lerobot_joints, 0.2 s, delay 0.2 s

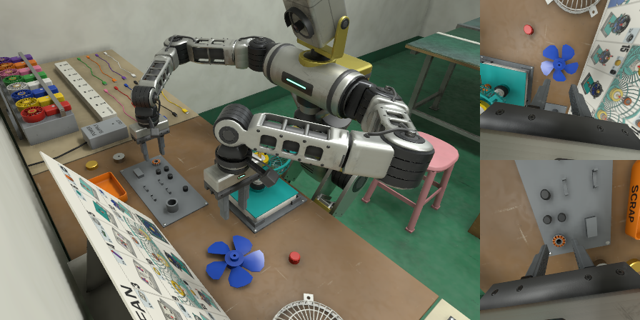R joints 84 57 -93 100 -94 83 -46, 450 -276 49, 0 0 -100, 100 1 0, 45. L joints 106 41 -95 93 -78 95 -37, 472 186 195, -1 0 -100, 100 1 -1, 38. Torso joints 341. Base. Camera 778 585 718, -49 -61 -62, -79 61 2
{"right_j1.pos": 84.3, "right_j2.pos": 56.8, "right_j3.pos": -92.9, "right_j4.pos": 100.3, "right_j5.pos": -94.4, "right_j6.pos": 83.0, "right_j7.pos": -46.5, "right_grip.pos": 41, "left_j1.pos": 105.6, "left_j2.pos": 40.6, "left_j3.pos": -94.9, "left_j4.pos": 93.1, "left_j5.pos": -77.8, "left_j6.pos": 95.0, "left_j7.pos": -37.0, "left_grip.pos": 34, "t1.pos": 340.9, "forward.pos": 0.0, "left.pos": 0.0, "turn_left.pos": 0.0}

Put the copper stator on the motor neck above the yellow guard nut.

{"right_j1.pos": 84.3, "right_j2.pos": 56.9, "right_j3.pos": -92.9, "right_j4.pos": 100.5, "right_j5.pos": -94.4, "right_j6.pos": 83.0, "right_j7.pos": -46.4, "right_grip.pos": 41, "left_j1.pos": 105.6, "left_j2.pos": 40.7, "left_j3.pos": -94.8, "left_j4.pos": 93.3, "left_j5.pos": -77.8, "left_j6.pos": 95.0, "left_j7.pos": -36.9, "left_grip.pos": 34, "t1.pos": 340.9, "forward.pos": -2.6, "left.pos": 0.0, "turn_left.pos": 0.0}
